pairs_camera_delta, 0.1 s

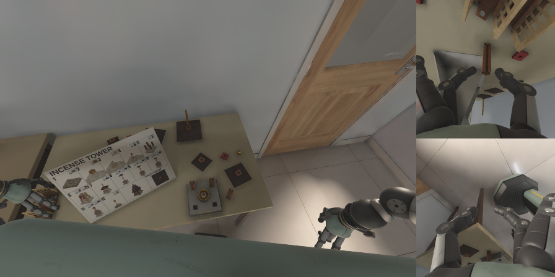R 438 340 660, -1 57 82, -37 76 -54, 30, tips 0 -25 145, 23 101 131, 0 23 146, -23 100 131. L -674 228 737, 35 32 88, -57 -67 47, 34, tips 0 27 145, 23 -102 129, 0 -25 147, -23 -103 129. Base. Camera 849, 0 -57 -82

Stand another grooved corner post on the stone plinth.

R: position x=+0 y=-1 z=+1 rotation rx=-0.1 ry=+0.0 rz=+0.0 grip=-1 thumb thumb_x=+0 thumb_y=+0 thumb_z=+0 index index_x=+0 index_y=+2 index_z=-2 middle middle_x=+0 middle_y=+0 middle_z=+0 ring ring_x=+0 ring_y=+3 ring_z=-3 | L: position x=+10 y=+8 z=+28 rotation rx=-0.1 ry=+2.1 rz=+2.9 grip=-20 thumb thumb_x=+0 thumb_y=-12 thumb_z=+0 index index_x=+0 index_y=+0 index_z=+0 middle middle_x=+0 middle_y=+12 middle_z=+0 ring ring_x=+0 ring_y=+0 ring_z=+0 | base forward=+0 left=+0 turn_left=+0.0
